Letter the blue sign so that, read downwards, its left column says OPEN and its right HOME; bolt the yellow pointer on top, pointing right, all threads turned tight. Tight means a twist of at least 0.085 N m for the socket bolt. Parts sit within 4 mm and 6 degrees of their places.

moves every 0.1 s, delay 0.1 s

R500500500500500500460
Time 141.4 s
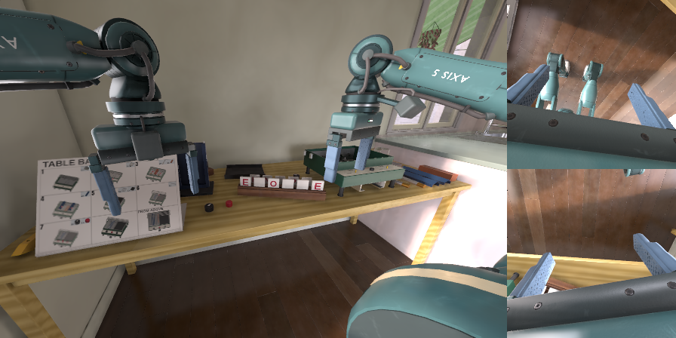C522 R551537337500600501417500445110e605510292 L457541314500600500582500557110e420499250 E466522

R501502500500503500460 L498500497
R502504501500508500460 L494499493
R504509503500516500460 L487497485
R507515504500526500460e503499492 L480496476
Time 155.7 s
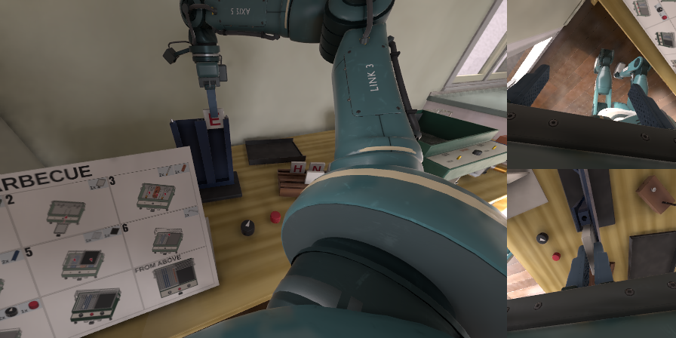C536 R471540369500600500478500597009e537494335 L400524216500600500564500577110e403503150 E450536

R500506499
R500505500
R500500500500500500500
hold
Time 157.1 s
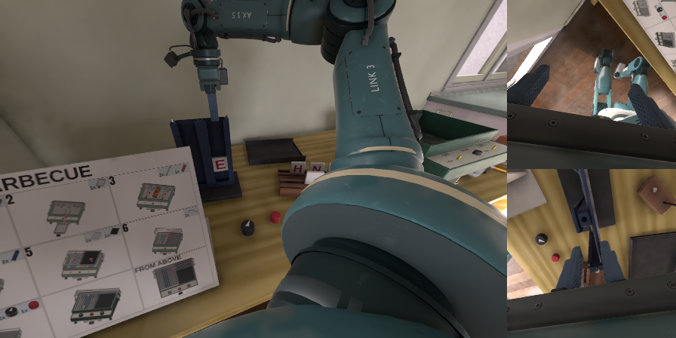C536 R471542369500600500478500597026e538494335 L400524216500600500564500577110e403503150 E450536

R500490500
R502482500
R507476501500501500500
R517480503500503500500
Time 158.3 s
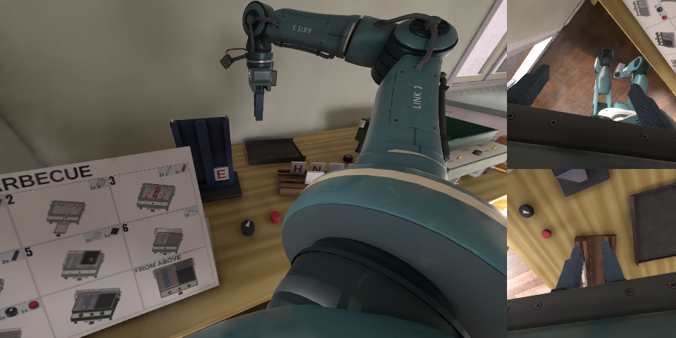C536 R505545375500600500491500600026e564504334 L400524216500600500564500577110e403503150 E450536

R542528507500505499500e530532496
R540527507500504499500e527524491
R538526507500504499500e524514487
R538527507500504499500e521500482
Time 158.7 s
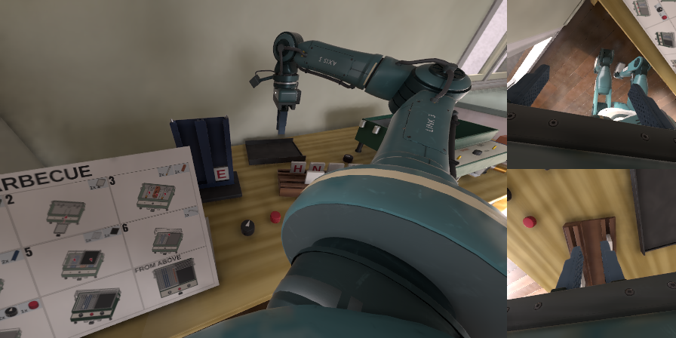C536 R523557378499600500498500600026e578518333 L400524216500600500564500577110e403503150 E450536

R541527507500504499500e519493479
R543527507500505500500e517493479
R543528508500505500500
R544528508500505499500
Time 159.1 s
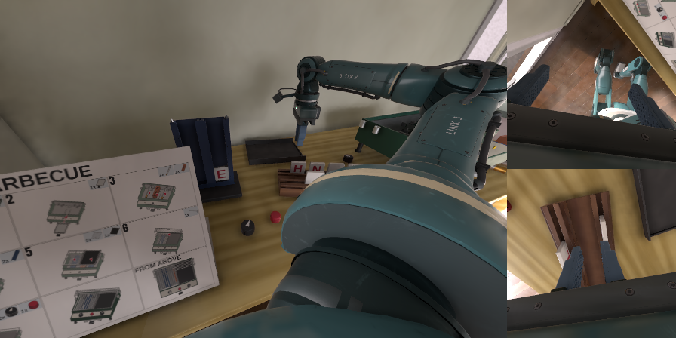C536 R541569382499600500505500600026e587517324 L400524216500600500563500577110e403503150 E450536

R544528507500505499500
R541526507500505500500
R538522506500504500500
R531516505500503499500
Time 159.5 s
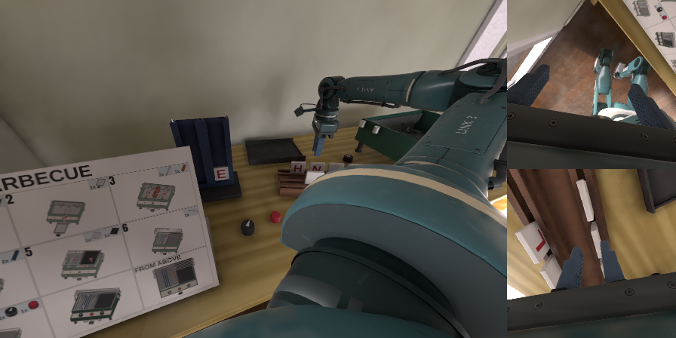C536 R559580385499600500513500599026e591516319 L400524216500600500564500577110e403503150 E450536

R520510504500502499500
R510506502
R504503501500501500500
hold
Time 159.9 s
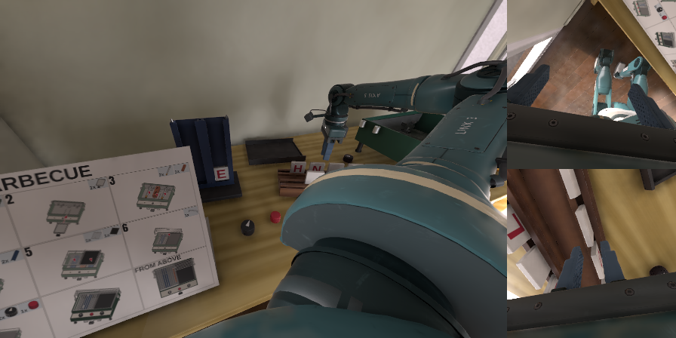C536 R567585387500600500515500599026e592516318 L400524216500600500564500577110e403503150 E450536

hold
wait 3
R499500500
hold
R499500500
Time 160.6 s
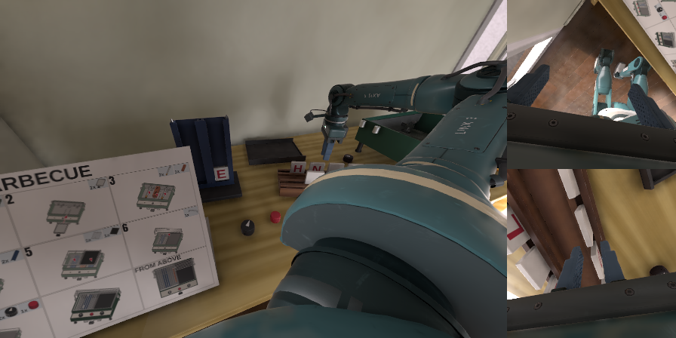C536 R567584387500600500516500599026e592516318 L400524216500600500564500577110e403503150 E450536

hold
hold
R496503500500498500500
R491508499500496500500
R488516498500494500500
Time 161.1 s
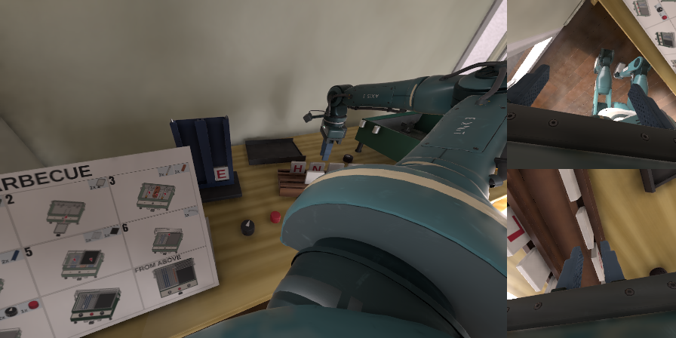C536 R566585387500600500514500599026e592516318 L400524216500600500564500577110e403503150 E450536

R488522498500494500500
R493521499
R498515500
R500508500
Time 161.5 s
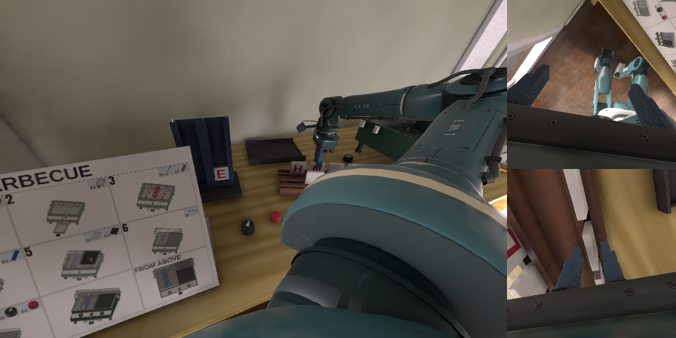C536 R562594386500600500507500600026e591519320 L400524216500600500564500577110e403503150 E450536

hold
hold
R500499500500500500475
hold
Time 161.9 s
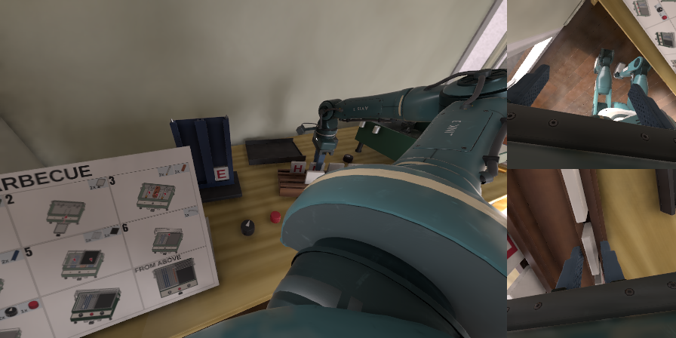C536 R562595386500600500507500600025e591519321 L400524216500600500564500577110e403503150 E450536

R500500500
hold
hold
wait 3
R500494500
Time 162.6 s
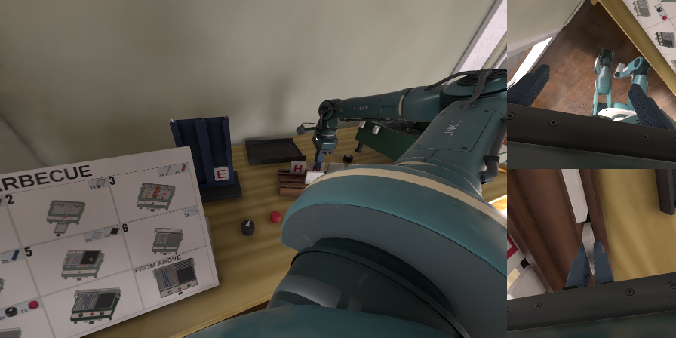C536 R562595386500600500507500600009e591519321 L400524216500600500564500577110e403503150 E450536

R500486500
R500474500
R500464499
R496459496500498500500
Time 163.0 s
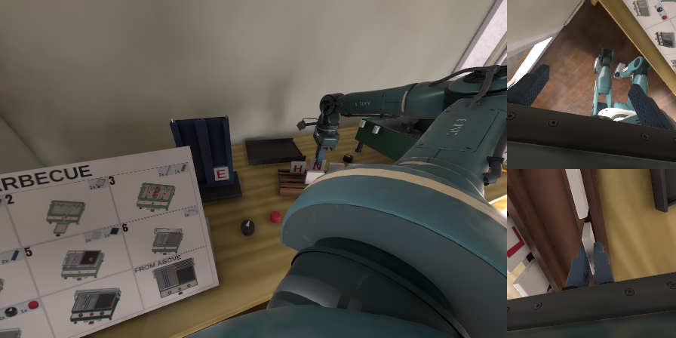C536 R562589386500600500507500600009e591518319 L400524216500600500564500577110e403503150 E450536

R491458492500497500500
R482458487499497500500
R475459484499497500500e499493497
R469462483500497500500
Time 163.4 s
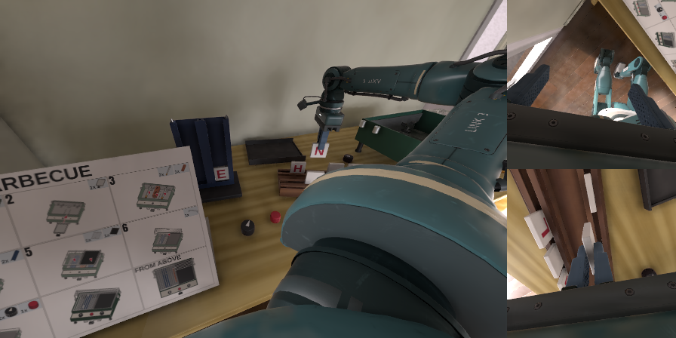C536 R557571383500600500504500600009e591513316 L400524216500600500564500577110e403503150 E450536

R466465484500497500500
R463468484500497500500
R460471485500497500500
R458473486499497501500
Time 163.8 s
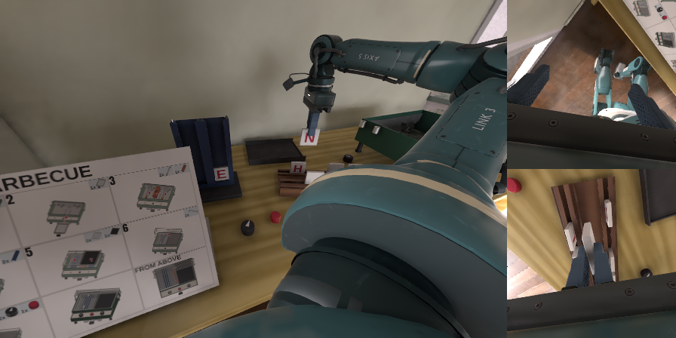C536 R543555375500600500499500600009e589510317 L400524216500600500564500577110e403503150 E450536

R457475487499497501500e480486512
R456476488500497501500e476478509
R455476489500497501500
R454478490500497501500
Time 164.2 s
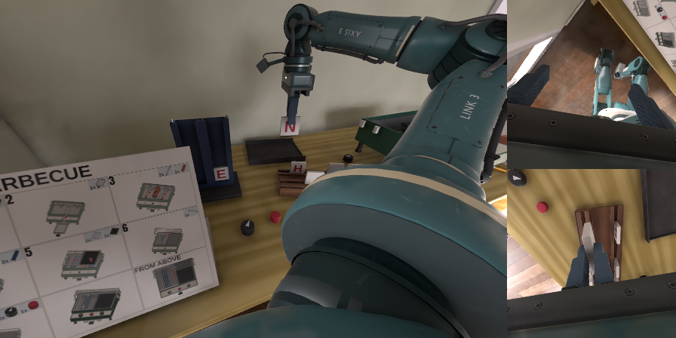C536 R524544369501600500494500600009e580504322 L400524216500600500564500577110e403503150 E450536

R453480491500497501500
R452481492501497501500
R451482493501496501500
R450483494500496501500
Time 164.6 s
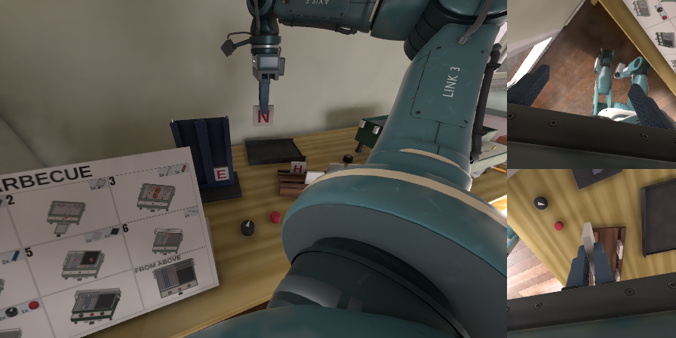C536 R503535364500600500489500599009e565492324 L400524216500600500564500577110e403503150 E450536

R449484496500497500500e455486505
R449486498500497500500e456497511
R450489499500497501500e456502512
R450491501501497501500e454506512
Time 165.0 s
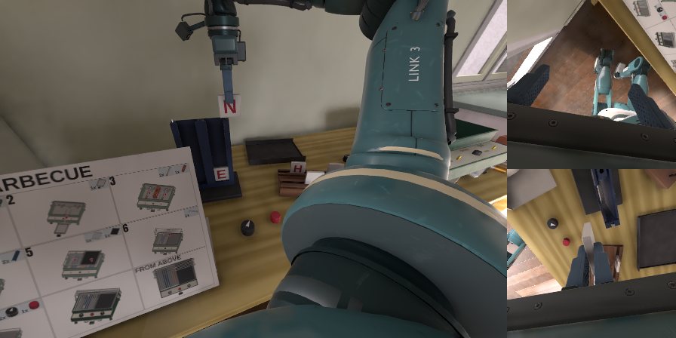C536 R481528362501600499484501599009e545486327 L400524216500600500564500577110e403503150 E450536

R450493502501497500500e453510511
R459498503500498500500e460515513
R470502505500498501500e470522516
R476504506e474530520
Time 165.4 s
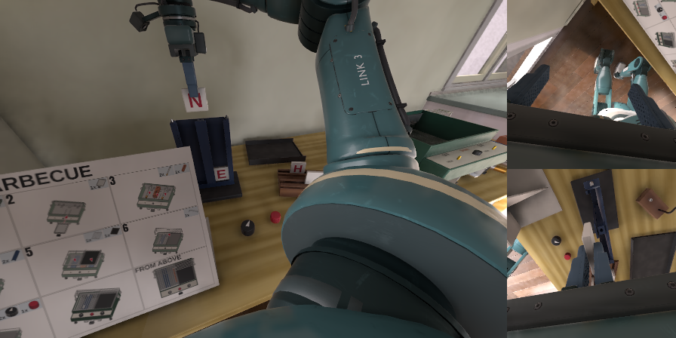C536 R460525362501600500479501598009e526490332 L400524216500600500564500577110e403503150 E450536

R482507506e480526516
R489509505500499500500e489516509
R495506502e495507504
Re499503501
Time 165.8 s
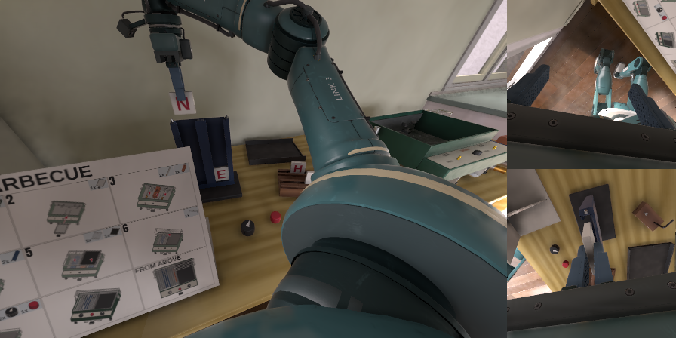C536 R452528365500600499478501597009e517501338 L400524216500600500564500577110e403503150 E450536

hold
hold
hold
hold
R499504499500501500500
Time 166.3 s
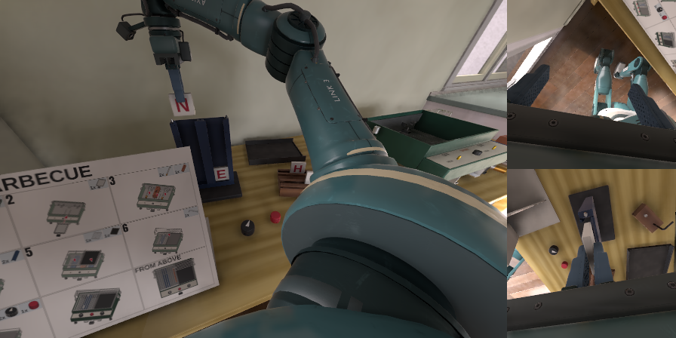C536 R451529365500600499477501597009e517501339 L400524216500600500564500577110e403503150 E450536

R498509497e504499500
R499514498e506498500
R500515500
R500517500
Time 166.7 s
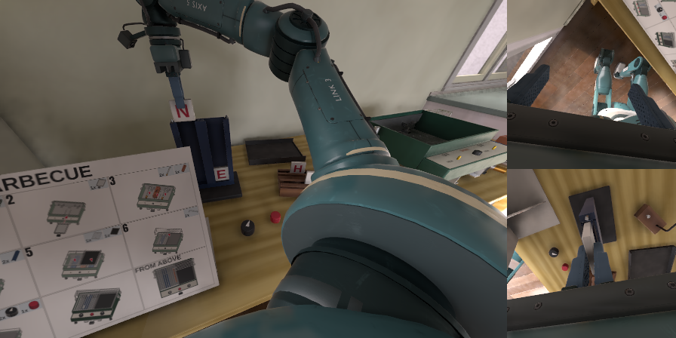C536 R451533364500600500478500598009e518501339 L400524216500600500564500577110e403503150 E450536

R500517500
R500515500
R500511500
R500506500
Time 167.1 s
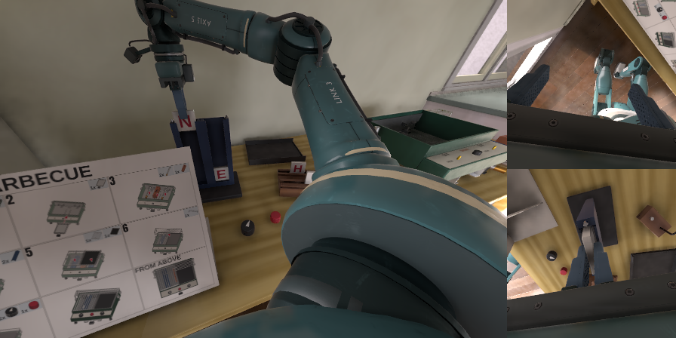C536 R451540364500600499478501598009e520503340 L400524216500600500564500577110e403503150 E450536

hold
hold
hold
R500500500500500500517
hold
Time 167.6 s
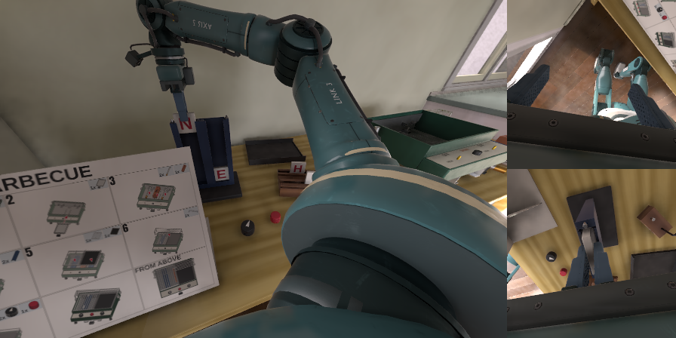C536 R451541364500600499478501598009e521504341 L400524216500600500564500577110e403503150 E450536

hold
R500499500
hold
hold
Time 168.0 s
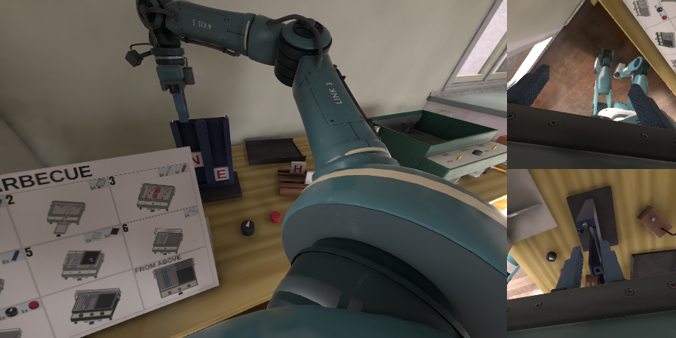C536 R451541364500600499478501598026e521504341 L400524216500600500564500577110e403503150 E450536

R500497499
R500491499
R505487497
R514486491500501500500
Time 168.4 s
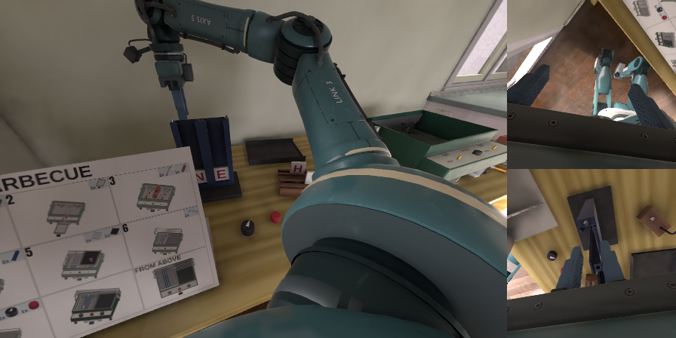C536 R451538364500600500478500598026e520503340 L400524216500600500564500577110e403503150 E450536

R527490487
R540496484500502500500e543504505
R548503485500502500500e552507503
R551507487500502500500e554503496
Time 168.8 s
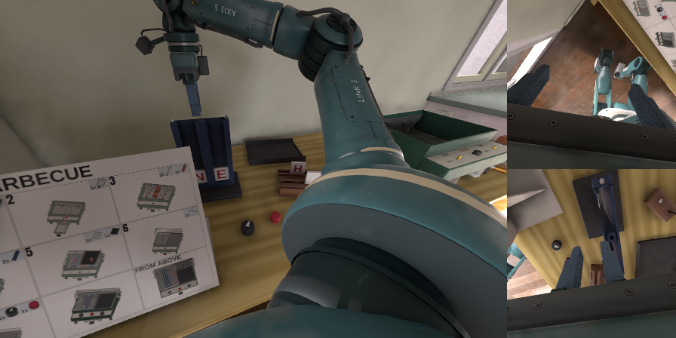C536 R465535358500600500480500598026e532502341 L400524216500600500564500577110e403503150 E450536

R552509487e553506493
R552511489499502500500e551513493
R552512492e549517491
R553512493499502499500e547520489
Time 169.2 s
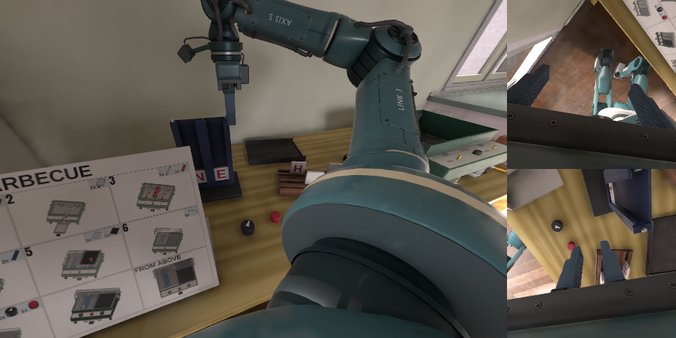C536 R488539353499600500483500599026e556505339 L400524216500600500564500577110e403503150 E450536

R552513494500502499500e544527489
R551513495500502499500e539538492
R544512496e530539494
R531509498e520527494
